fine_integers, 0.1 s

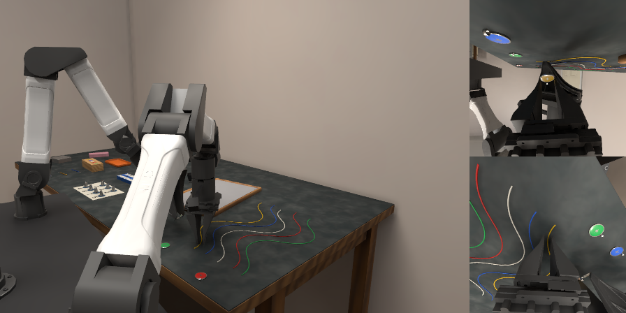R 374 23 13, 3 1 -100, -70 71 -1, 12. L 356 105 56, 23 -85 -48, 94 33 -12, 24. Camera -28 -618 394, 60 77 -23, 79 -61 1
37351,2317,1305,-11782,28805,24,1211,35571,10525,5567,12059,18282,-8578,2380

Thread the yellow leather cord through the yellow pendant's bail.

37253,2257,1578,-11708,28873,1,1210,35571,10522,5571,12074,18284,-8583,2189
